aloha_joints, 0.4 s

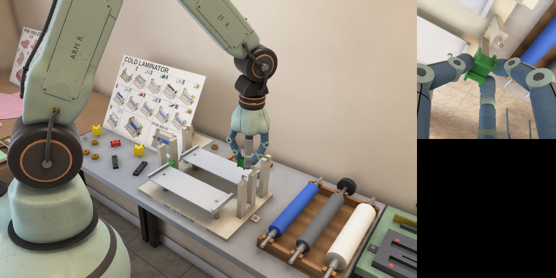R joints 27 15 116 6 43 58, 363 -189 177, 0 1 -100, 1 -100 -1, 19, tips 0 -24 148, 11 9 148, -12 8 148. Torso joints 279. Base. Camera -254 -571 644, 67 55 -49, 63 -77 0
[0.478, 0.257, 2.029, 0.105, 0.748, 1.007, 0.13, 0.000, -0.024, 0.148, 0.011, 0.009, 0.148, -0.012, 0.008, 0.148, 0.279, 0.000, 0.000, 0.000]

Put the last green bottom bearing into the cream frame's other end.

[0.498, 0.312, 2.033, 0.111, 0.681, 0.988, 0.03, 0.000, -0.009, 0.142, 0.006, -0.001, 0.144, -0.007, -0.001, 0.144, 0.279, 0.000, 0.000, 0.000]
